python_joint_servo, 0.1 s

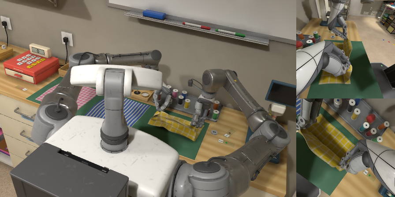R joints 71 39 -51 75 -102 99 -141, 614 -95 78, -60 0 -80, 79 13 -59, 0, tips 18 49 133, 27 55 136, 3 51 135, -12 50 131. L joints 81 43 -71 74 133 -80 -20, 620 90 91, -63 -1 -78, -21 96 16, 0, tips 19 -51 131, 25 -59 134, 10 -59 139, -11 -51 132. Torso joints 607. Base. Camera -366 -244 851, 77 30 -56, 41 -91 7
right.servo_j([1.232, 0.674, -0.890, 1.303, -1.781, 1.721, -2.454])
right.gripper.move(0.000)
right.move_thumb(0.018, 0.049, 0.133)
right.move_index(0.027, 0.055, 0.136)
right.move_middle(0.003, 0.051, 0.135)
right.move_ring(-0.012, 0.050, 0.131)
left.servo_j([1.409, 0.755, -1.236, 1.286, 2.316, -1.397, -0.348])
left.gripper.move(0.000)
left.move_thumb(0.019, -0.051, 0.131)
left.move_index(0.025, -0.059, 0.134)
left.move_middle(0.010, -0.059, 0.139)
left.move_ring(-0.011, -0.051, 0.132)
torso.move(0.607)
base.move(0.000, 0.000, 0.000)

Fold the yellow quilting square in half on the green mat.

right.servo_j([1.242, 0.656, -0.901, 1.248, -1.789, 1.717, -2.477])
right.move_thumb(0.021, 0.077, 0.117)
right.move_index(0.019, 0.034, 0.126)
right.move_middle(0.005, 0.041, 0.129)
right.move_ring(-0.012, 0.052, 0.131)
left.servo_j([1.409, 0.706, -1.230, 1.188, 2.306, -1.443, -0.377])
left.move_thumb(0.021, -0.074, 0.118)
left.move_index(0.022, -0.045, 0.127)
left.move_middle(0.005, -0.040, 0.130)
